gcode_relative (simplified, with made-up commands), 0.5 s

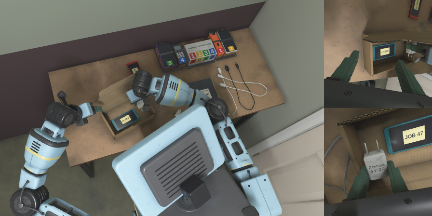R 605 9 79, 2 0 -100, -21 98 -1, 34. L 572 224 179, 22 -47 -86, -3 -88 47, 68. Base. Camera 153 213 1302, 30 -22 -93, -32 -94 12

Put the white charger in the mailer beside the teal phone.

T1 G91 G1 X-1.2 Y1.9 Z-46.2 A0.4 B-0.2 C0.5 S26.2
T2 G91 G1 X58.2 Y44.6 Z0.6 A11.8 B-16.8 C-41.6 S67.8
